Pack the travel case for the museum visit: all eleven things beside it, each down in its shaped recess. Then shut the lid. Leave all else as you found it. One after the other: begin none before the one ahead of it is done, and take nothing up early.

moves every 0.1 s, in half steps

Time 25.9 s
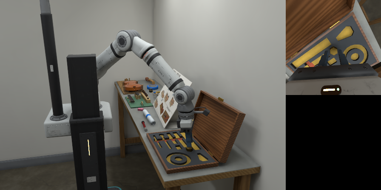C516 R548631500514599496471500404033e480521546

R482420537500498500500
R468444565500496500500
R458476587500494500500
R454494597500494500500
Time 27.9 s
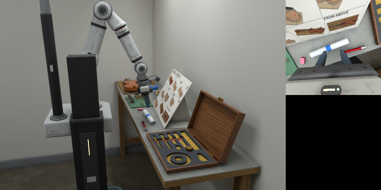C516 R504621602519598499496500400044e445485596

R474500605500494498500
R474500607500492498500
R476500609502492500500
R476502607502492500500
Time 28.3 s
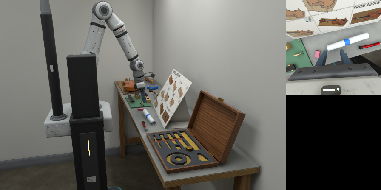C516 R499621622520598499500499400044e442485605

R476502605502492498500
R476500607502492498500
R476500607502494500500
R480502608500494500500
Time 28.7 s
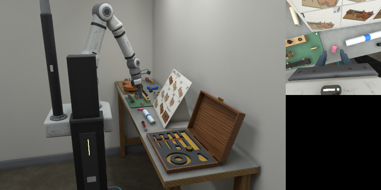C516 R494621645521598501506500400044e441486614

R488502610500492498500
R500500610502492498500
R510500610502492500500
R525500607500492500500
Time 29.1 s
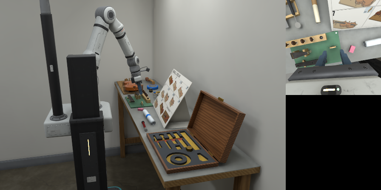C516 R494621672522598502512499401044e443490626

R536502603500492498500
R547502598502494498500
R559500592502494498500
R568500585502492498500
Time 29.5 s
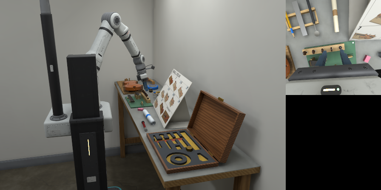C516 R505621692523597504517500401044e450497638

R571500582502492498500
R573500580502492498500
R575500581500492498500
R576502579500492498500
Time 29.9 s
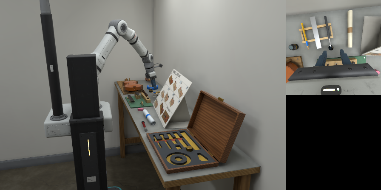C516 R521621710523597505523500403044e459508648

R576500579502492498500
R573500580502492498500
R573502580501494496500
R572508578501494496500
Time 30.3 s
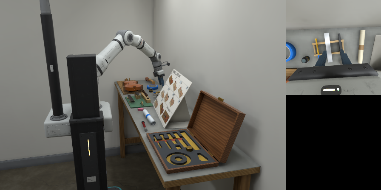C516 R538621727524597506528499404044e468524658

R563514570502494498500
R540526543502496498500
R517534516
R504522503
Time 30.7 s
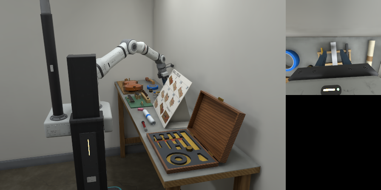C516 R545627735524597508530500405044e474539664

hold
hold
hold
R502522500500498500500
R506544501
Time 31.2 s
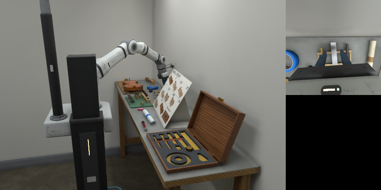C516 R545629735525597508531500405044e474540664

R512554502
R514550503
R510540502
R506526501
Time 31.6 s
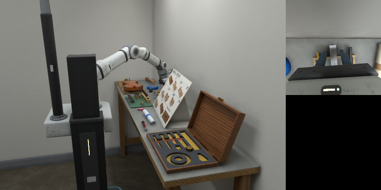C516 R547640735524597508531500405044e477548666

R504512501
hold
hold
R500498500500500500460
R500498500500500500460
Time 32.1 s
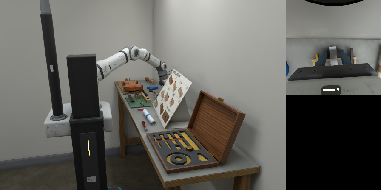C516 R548641735524597508531500405044e477549666

R500500500500500500460
R500500500500500500460
hold
hold
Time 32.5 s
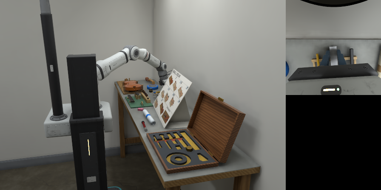C516 R548641736524597508531500405024e477550666

hold
hold
R500470500
R496440499
R484414491
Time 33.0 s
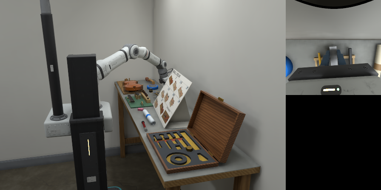C516 R548635736525597508531500405023e476546665

R468412479
R442432464
R418464451
R405486444498502502500
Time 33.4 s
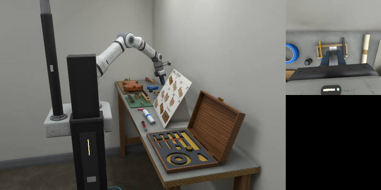C516 R539622730525596509531500405023e468525659

R404496441
R404500439
R404500439
R409498434499502504500
